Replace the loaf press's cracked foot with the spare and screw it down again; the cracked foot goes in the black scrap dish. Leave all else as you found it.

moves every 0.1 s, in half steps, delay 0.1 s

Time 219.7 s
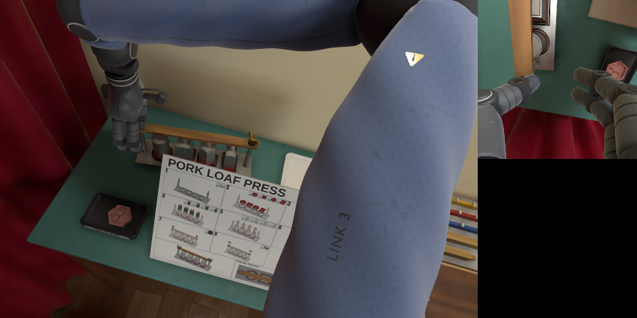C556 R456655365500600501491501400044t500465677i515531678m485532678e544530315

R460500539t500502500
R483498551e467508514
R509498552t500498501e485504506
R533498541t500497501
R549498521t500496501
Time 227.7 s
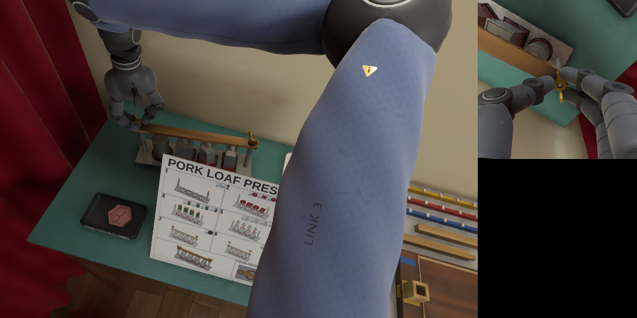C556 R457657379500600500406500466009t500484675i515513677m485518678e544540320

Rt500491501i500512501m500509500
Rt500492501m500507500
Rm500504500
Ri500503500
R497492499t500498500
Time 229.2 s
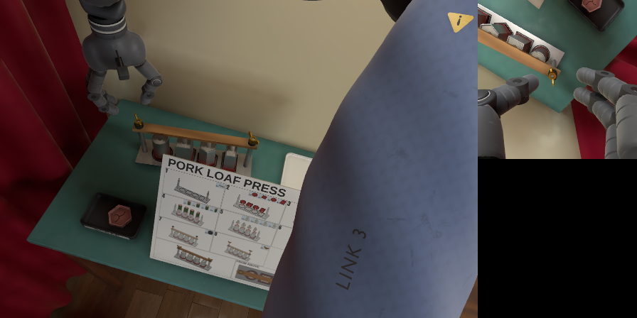C556 R457628369500600501406501466050t500463676i515535678m485535678e543516306

R496482489
hold
R496498498
hold
hold
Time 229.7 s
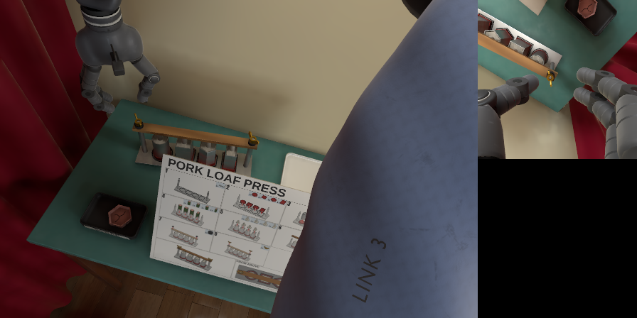C556 R456624367500600501406500466050t500463676i515535678m485535678e544514305

hold
hold
hold
hold
hold
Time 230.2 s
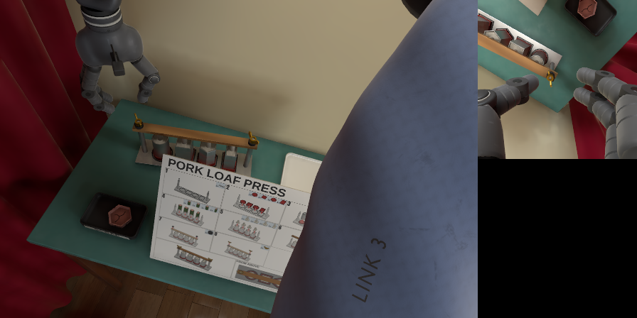C556 R456624366500600500406500466050t500463676i515535678m485535678e544514305

hold
hold
hold
hold
hold
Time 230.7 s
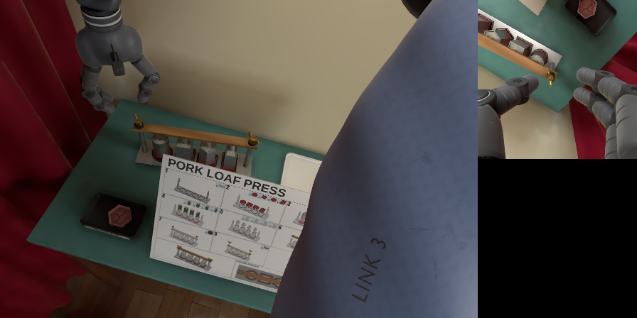C556 R456624366500600500406500466050t500463676i515535678m485535678e544514305

done
